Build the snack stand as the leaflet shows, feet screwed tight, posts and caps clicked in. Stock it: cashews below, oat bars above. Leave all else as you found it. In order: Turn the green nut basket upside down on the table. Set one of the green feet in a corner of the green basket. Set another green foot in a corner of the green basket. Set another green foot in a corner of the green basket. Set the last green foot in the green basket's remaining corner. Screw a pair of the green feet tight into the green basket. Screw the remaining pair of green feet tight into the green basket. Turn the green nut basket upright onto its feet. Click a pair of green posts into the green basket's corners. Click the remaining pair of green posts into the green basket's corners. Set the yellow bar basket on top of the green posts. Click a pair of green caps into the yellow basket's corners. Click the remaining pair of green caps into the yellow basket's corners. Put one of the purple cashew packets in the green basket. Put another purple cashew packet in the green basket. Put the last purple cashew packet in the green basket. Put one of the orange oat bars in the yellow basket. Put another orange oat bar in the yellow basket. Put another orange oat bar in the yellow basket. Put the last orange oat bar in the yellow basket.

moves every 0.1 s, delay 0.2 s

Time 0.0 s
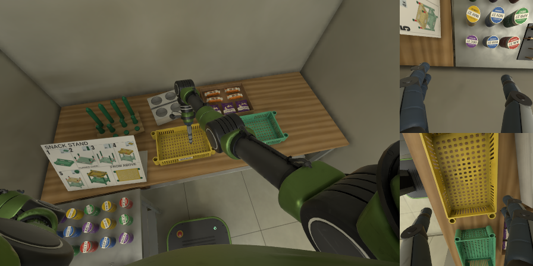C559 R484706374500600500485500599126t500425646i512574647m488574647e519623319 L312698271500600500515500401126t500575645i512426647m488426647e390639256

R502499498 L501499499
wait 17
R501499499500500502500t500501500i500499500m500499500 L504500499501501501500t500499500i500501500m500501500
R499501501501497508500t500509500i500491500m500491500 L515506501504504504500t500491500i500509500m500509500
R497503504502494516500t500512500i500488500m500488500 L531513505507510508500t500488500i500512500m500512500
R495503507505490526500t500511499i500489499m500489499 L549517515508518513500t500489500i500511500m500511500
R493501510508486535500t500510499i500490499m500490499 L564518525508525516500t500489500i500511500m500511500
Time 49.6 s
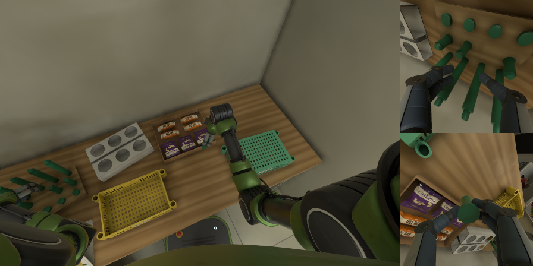C559 R513704356479595475483471406017t500483644i512518646m488517646e547658271 L307709288490588546426525437046t500532645i512469646m488469647e408652247

R552515510515490484500 L458520486491491517500
R534520506510493489500 L477525492494494510500
R518522503 L490525497
R507516500 L497517499
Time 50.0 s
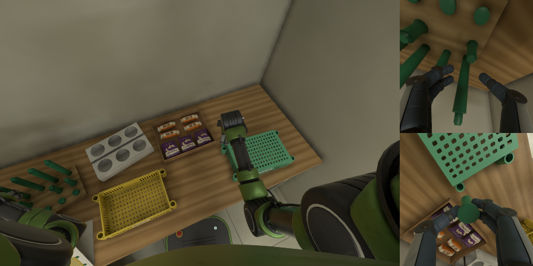C559 R532707360499600491491491401018t500483644i512517646m488517646e550659264 L290715282468589533432502427046t500532645i512469646m488469647e401648250

R503509500 L500509500
L501503499500500501500
hold
L502499499
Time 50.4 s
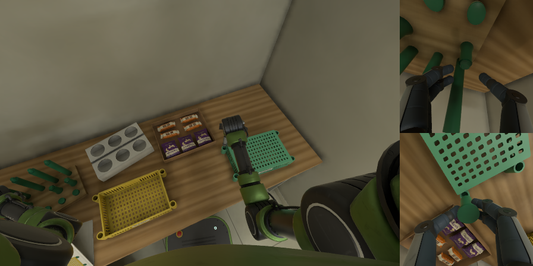C559 R533712360502600494493494400017t500483644i512517646m488517646e551659262 L289719282465588531433500426046t500532645i512469646m488469647e400647250

hold
R501504500500500501500 L502501499
R501513500501500502500 L502506499
R502521501501500503500 L503513499
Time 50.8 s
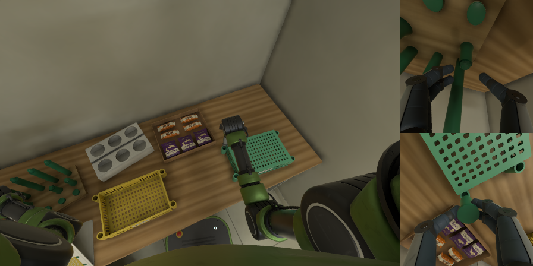C559 R533712361502600494493494400017t500483644i512517646m488517646e551659262 L289719282465588531433500426046t500532645i512469646m488469647e400647250

R502525500 L503520499
R501522500 L503522499t500496500i500504500m500505500
R501517499 L502520499
R501511499501509501500 L501515499t500495500i500504500m500505500
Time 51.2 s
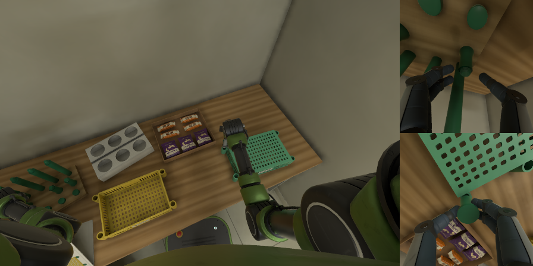C559 R534719361499600494493494400017t500483644i512517646m488517646e551659262 L290725281465588531433500426044t500531645i512470646m488470647e398647251

R501505499500523500500 Lt500496500i500504500m500505500
R502502499500540500500 Lt500496500i500504500m500505500
R502501499500555500500 Lt500496500i500504500m500505500
R502501499500565500500 Lt500496500i500504500m500505500
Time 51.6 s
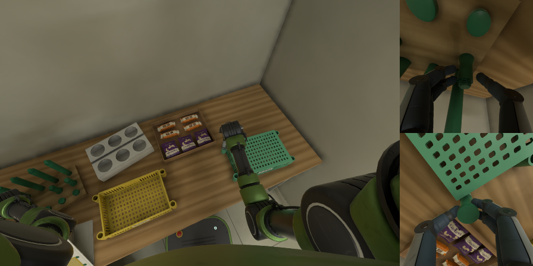C559 R534721361498600494474494404018t500483644i512517646m488517646e551659263 L290729281465588532433500426033t500526645i512475646m488477646e397645252

R502501499501570499500 Lt500496500i500504500m500505500
R502501499501572499500 Lt500496500i500504500m500505500
R502501499500572499500 Lt500496500i500504500m500505500
R502501499500561499500t500510497i500491497m500491497 Lt500501500i500504500m500502500
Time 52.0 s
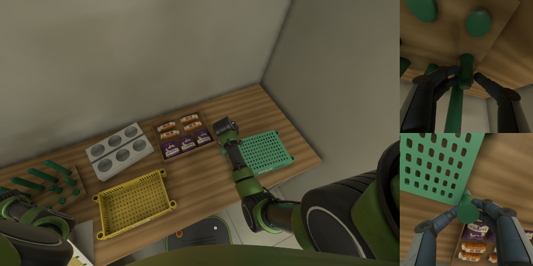C559 R534722361494600498416494446017t500483644i512517646m488517646e548658270 L290729282465588531433500426023t500521645i512479646m488482647e396645252

R502500499500540499500t500499500i500499500m500499500 Lt500497499i500502500m500503499
Rt500499500i500501500m500501500 Lt500487495i500508497m500509496
Rt500497500i500503500m500503500 Lt500478491i500514495m500515494
Rt500497500i500504500m500504500 Lt500477490i500516494m500517493
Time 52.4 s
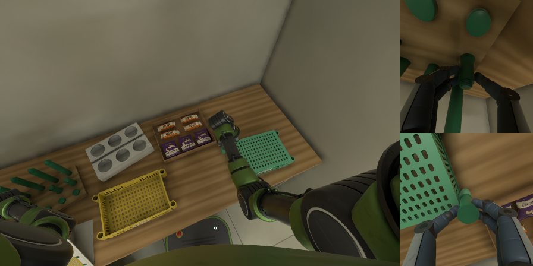C559 R534722361494600501400495495021t500481644i512518646m488518646e546656277 L290729281465588531433500426020t500520645i512481646m488484646e397645251

Rt500492500i500509500m500509500 Li500517494m500517493
R501500499t500486501i500515500m500516500 Lt500480491i500517493m500518493
Ri500512500m500512500
hold
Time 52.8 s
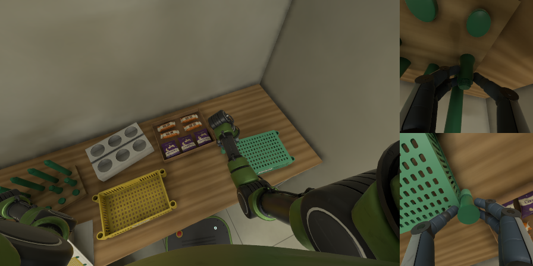C559 R534722360495600501400495497038t500473645i512527646m488527647e545656277 L290729281465588531433500426018t500518644i512481646m488484646e397645251

Rt500497500
Rt500498500
hold
L501493499
L501483499
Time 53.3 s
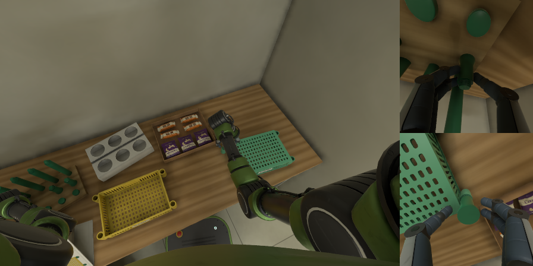C559 R534722360495600501400495497053t500465645i512534646m488534647e545656277 L290729281465588531433500426018t500518644i512481646m488485646e397645251

L506470500501500498500
L515461502501501495500
R502496499 L531458505502501490500
R502490499 L550462510504502484500
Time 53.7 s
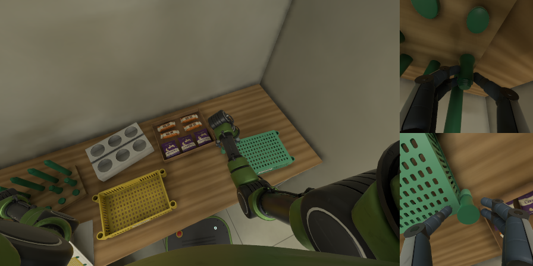C559 R534722360495600501400495497053t500465645i512534646m488534647e546656277 L291724281466589532433501426018t500518644i512481646m488485646e401648250

R500480499 L565469515506503479500
R498471499 L574476519507503476500
R489466497499498503500 L577482522508503475500
R474466493498495507500 L578487524508503475500
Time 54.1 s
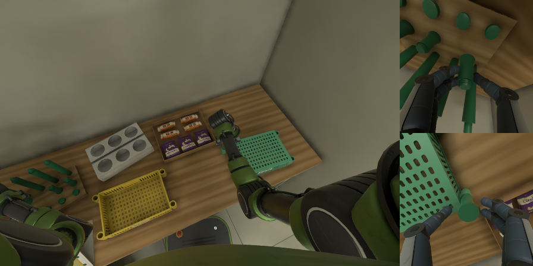C559 R534718360495600501400495497053t500465645i512534646m488534647e545656277 L306712285482591536433515427018t500518644i512481646m488485646e410653248

R459470490496493511500 L578492525509503475500
R448475489494492514500 L578495526510502476500
R441482488492492518500 L578497527511502476500
R439490488490492521500 L578498527511501477500
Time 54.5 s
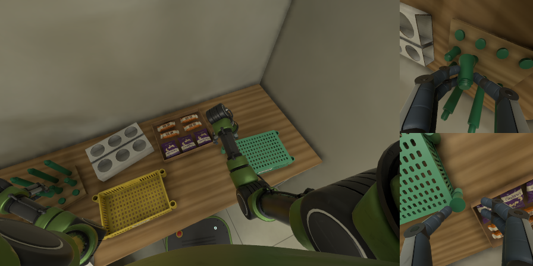C559 R525708358487599498401487492053t500464645i512534646m488534647e544656277 L331708293507589545438539432018t500518644i512481646m488485646e418656246

R438497487488494524500 L578499527511501477500
R438503486487496526500 L578498526511501476500
R438506483487498528500 L578498526511500475500
R438506481487499530500 L579497525511500474500
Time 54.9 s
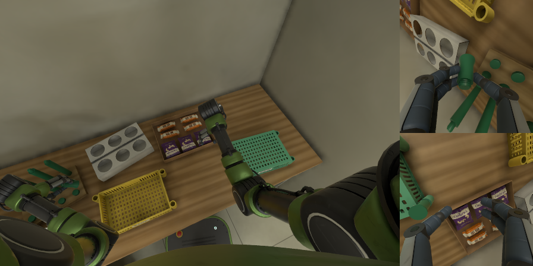C559 R505705354466593485407464487053t500464645i512534646m488534647e541654281 L356708303528579555450561438018t500518644i512481646m488485646e427658244

R439504478488500531500 L579498525510499472500
R439501477490501531500 L579499524510499471500
R439498477491501531500 L579500524510499469500
R439497477493500532500 L579502524510498467500
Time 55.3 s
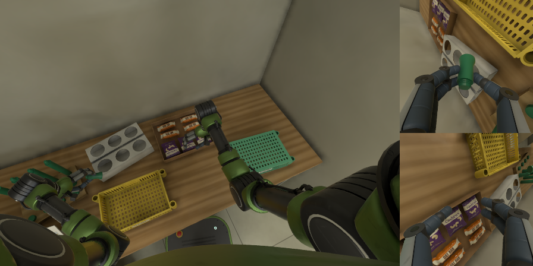C559 R484706348440575472424436493053t500464645i512534646m488534647e539654283 L381707311548561563470579447018t500518644i512481646m488485646e435659241

R438498479494499532500 L579505524509497465500
R438500481496498533500 L579508525509496463500t500481492i500518493m500517493
R442502485497497531500 L573511523508496464500
R452503489498497526500 L563512520506496468500
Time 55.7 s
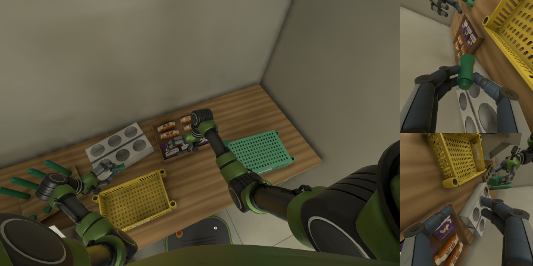C559 R463705340419548466450414498053t500464645i512534646m488534647e538653282 L406707320564534569501590456018t500518644i512481646m488485646e440660238

R466503493499498519500 L546510514504497476500
R481502496 L527507508502498485500
hold
hold
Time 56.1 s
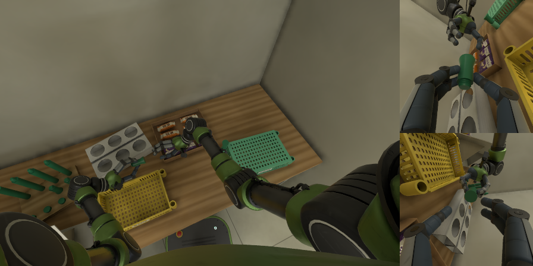C559 R448705337410523462475403500053t500464645i512534646m488534647e534652285 L425709327568507573532587463018t500518644i512481646m488485646e441660238

hold
hold
hold
hold
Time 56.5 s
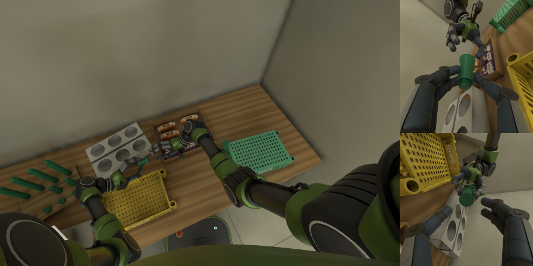C559 R446705337410521462477403500053t500464645i512534646m488534647e534652286 L427710327568503574535586463018t500518644i512481646m488485646e441660238

hold
L501500499
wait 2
R495502496499499503500
R489504493498498504500
R480506490498497505500
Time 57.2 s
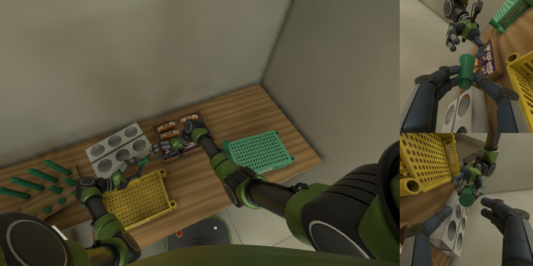C559 R446706336410521462478403500053t500464645i512534646m488534647e534651286 L427710327568504574535586463018t500518644i512481646m488485646e441660238

R475506488498497505500t500504500i500496500m500496500
R476506488t500505500i500495500m500495500
R480504490t500505500i500495500m500495500
R488502493t500505500i500495500m500495500
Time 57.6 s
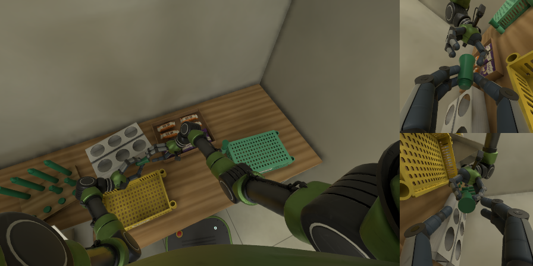C559 R439708333410515459483401502048t500467645i512532646m488532647e529649289 L427710327568504574535586463018t500518644i512481646m488485646e441660238

Rt500505500i500495500m500495500
Rt500505500i500495500m500495500
Rt500505500i500495500m500495500 Li500519492
Rt500505500i500495500m500495500
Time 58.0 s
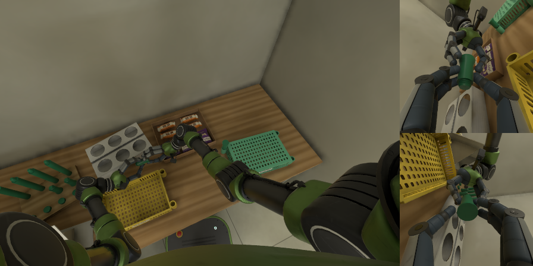C559 R436708332410514459483401502036t500473645i512526646m488526647e528648289 L427710327568504574535586463018t500518644i512481646m488485646e441660238

Rt500505500i500495500m500495500
Rt500505500i500495500m500495500
Rt500505500i500495500m500495500 Lt500486495i500514494m500513495
Rt500501500i500499500m500499500 Lt500495499i500505499m500505499
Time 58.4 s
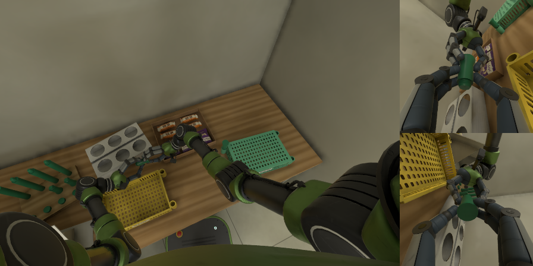C559 R436709332410514459483401502025t500479646i512521647m488521647e528648289 L427710327568504574535586463018t500518644i512482646m488485646e441660238

Rt500509497i500494498m500493498 Lt500501500i500499500m500499500
Rt500517493i500487495m500487495 Lt500502500i500498500m500498500
Rt500523489i500482493m500482493 Lt500503500i500497500m500497500
Rm500482493 Lt500503500i500496500m500496500
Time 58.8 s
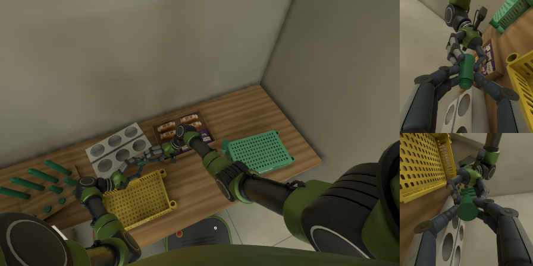C559 R436709332410515459483401502022t500481645i512519646m488520647e528648289 L427710327568504574535586463022t500521645i512480646m488483647e441660238

R501499499i500482493m500481493 Lt500511500i500490500m500487500
Rt500520491 Lt500509500
hold
hold
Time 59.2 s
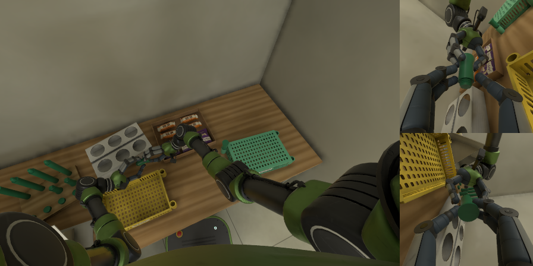C559 R436709332410515459483401502020t500482644i512519646m488519646e528648289 L427710327568504574535586463040t500529645i512472646m488473647e441660238

hold
Lt500501500
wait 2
R508498502 L496499494
R517497505501499499500 L488498488500501502500
R534495505505496497500 L471496481499504509500
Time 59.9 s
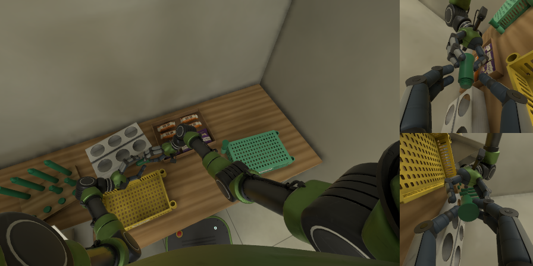C559 R436708332410515459483401502020t500482644i512519646m488519646e528648289 L426710327568504574535586463046t500532645i512469646m488469647e441660238

R549494502511492493500 L454493479498509519500
R564494497517487490500 L438491480498515530500
R572494493522483486500 L428490482497520539500
R577494490525480485500 L422491484498522543500
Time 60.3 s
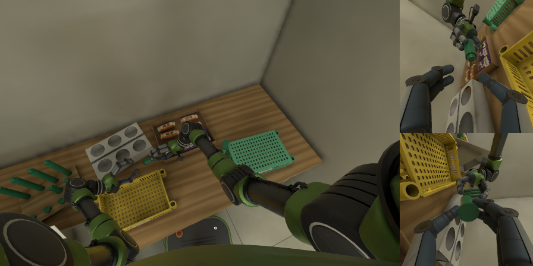C559 R449707333414524454478403491020t500482644i512519646m488519646e534652285 L414709321572516568518590460046t500532645i512469646m488469647e438659240

R579494488526479483500 L420493486499523545500
R580494488526478483500 L419495485500523543500
R581494487526478483500 L419496484501522542500
R581494487526478483500 L420497483502520539500
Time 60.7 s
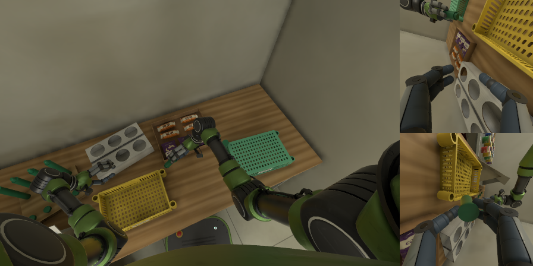C559 R474706330432551448467415459020t500482644i512519646m488519646e543657273 L389708316570551550466586461046t500532645i512469646m488469647e428658246

R580494487526479483500t500519492i500481493m500481492 L420498482503519538500
R580494486526479483500 L421499481503518537500
R580495486526478483500 L421499480503517536500
R580495486526478483500 L421500480503516536500
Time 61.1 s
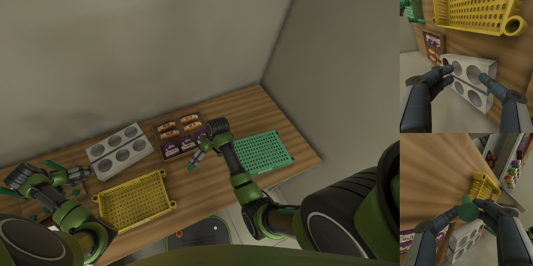C559 R500705327455576454467438429020t500482644i512519646m488519646e550659260 L363708310553576538427564475046t500532645i512469646m488469647e421656249

R580495486526478482500 L421501480503516536500
R580495486526479482500 L422502482503516537500
R578497486526479482500 L424504483503515537500
R569503487523481485500 L437511487503512532500
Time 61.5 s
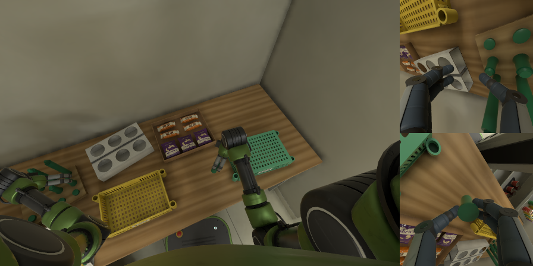C559 R526704324479593471477466409020t500482644i512519646m488519646e556659241 L338709304528590534406532492046t500532645i512469646m488469647e417655249

R556510489519485487500 L454519491502509525500
R536517493512490492500 L473524495502505516500
R520520497 L487525498
R508516499503498498500 L496518500
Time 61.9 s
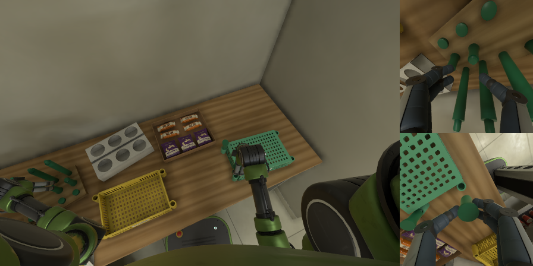C559 R545707321496599490491490401020t500482644i512519646m488519646e557655224 L320714300505594534400504504046t500532645i512469646m488469647e415654248

hold
L501503500
hold
hold
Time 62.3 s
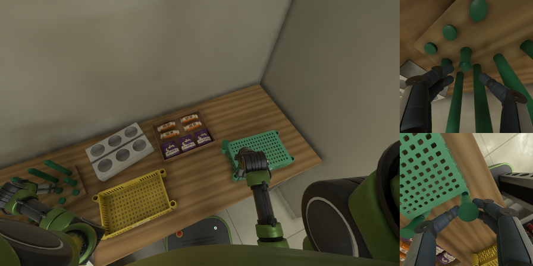C559 R547711321498600493493492401020t500482644i512519646m488519646e556654222 L319719300502594534400500504046t500532645i512469646m488469647e415654248

hold
R501500499
hold
R501501499 L500498499
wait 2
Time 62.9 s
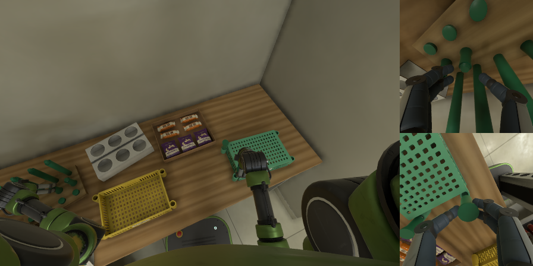C559 R547711321498600493493493401020t500482644i512519646m488519646e556654222 L319719300502594534400500504046t500532645i512469646m488469647e415654248

hold
R500509500 L502503499
R500518500 L502509500
R500524500 L503517500
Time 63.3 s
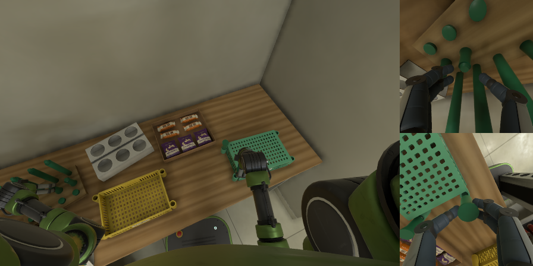C559 R547711321498600493492493401020t500482644i512519646m488519646e556654222 L318719300502594535400500504046t500532645i512469646m488469647e414654248

R500525500 L502523500t500497500i500504500m500504500
R500520500 L502523499t500496500m500505500
R501514500501502500500 L501519499i500504500m500505500
R501508499501515500500 L501512499499500501500t500496500i500504500m500505500
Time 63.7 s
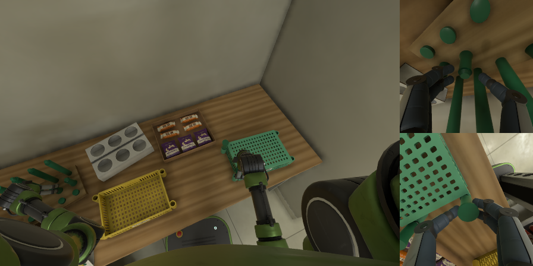C559 R546719321498600492493492401020t500482644i512519646m488519646e556655222 L319726300502594534400500504041t500530645i512472646m488472647e413654248

R502504498500531500500 Lt500496500i500504500m500505500
R502504498500549500500 Li500504500m500505500
R502504498500561500500 L502499500500500500500t500496500i500504500m500505500
R503503498500568500500 Li500504500m500505500
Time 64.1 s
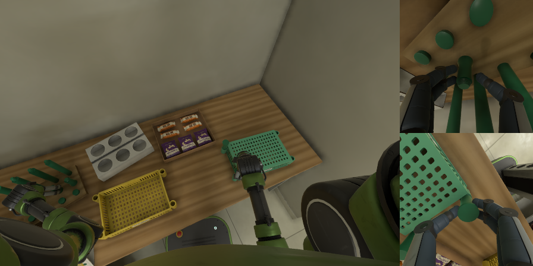C559 R547720321496600493467493406020t500482644i512519646m488519646e558655224 L319729301501594534400500504031t500525645i512476646m488478647e413654249

R503503498500571500500 Lt500496500i500504500m500505500
R502503498500573499500 L501499499i500504500m500505500
R502503497500570499500t500514495i500486495m500486495 Lt500497501i500504501m500505500
R502503498500551499500t500505499i500495499m500495499 Lt500502501i500504501m500500499
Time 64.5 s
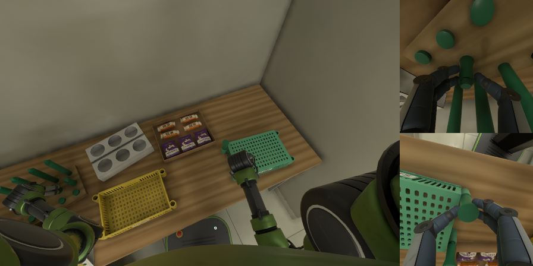C559 R547721321492600498412492454019t500482644i512518646m488519646e559657231 L319729301501594534400500504023t500522645i512481646m488483647e413654249

R502502499499529499500t500499500i500501500m500501500 Li500505500m500499499
Rt500498500i500502500m500502500 Lt500495499i500503499m500505499
Rt500497500i500503500m500503500 Lt500485495i500508497m500511497
R501500499500502500500t500496500i500504500m500504500 Lt500484494m500512497
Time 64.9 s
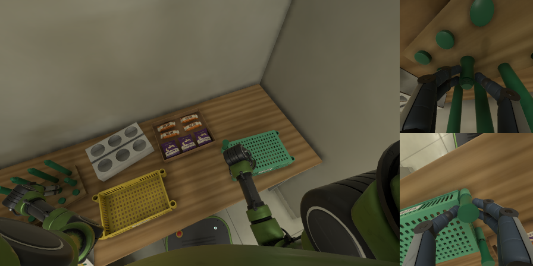C559 R547721321493600501400493495023t500480644i512520646m488520646e558658237 L319729300501594534400500504022t500523646i512484647m488483646e413654249

Rt500487501i500514500m500512500 Lt500484494i500510496m500513496
Rt500487501m500512500 Lt500484494i500512495m500514495
Ri500509500
Rt500495500
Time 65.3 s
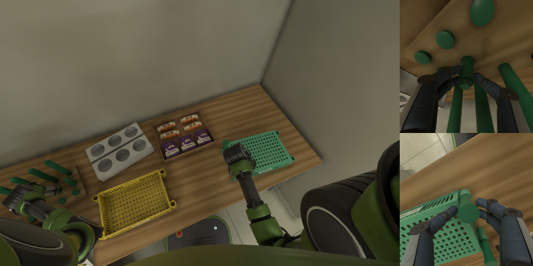C559 R547721320493600501400493497044t500470645i512531646m488530646e557658237 L319729300501594534400500504019t500520645i512484647m488484647e413654249

hold
hold
Rt500499500 L501497499
L501489499
L502478499
